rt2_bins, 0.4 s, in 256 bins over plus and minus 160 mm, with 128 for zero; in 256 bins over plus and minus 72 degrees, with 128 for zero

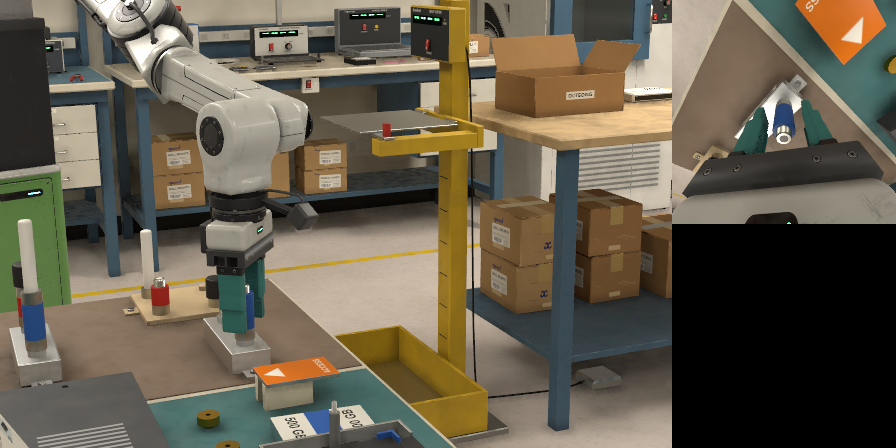R 1000 -86 926, 0 0 -100, 60 -80 0, 48. Base. Camera 2048 -702 1345, -79 57 -25, 59 81 -2

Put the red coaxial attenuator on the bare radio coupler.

0 128 128 128 128 128 169 125 128 128 128
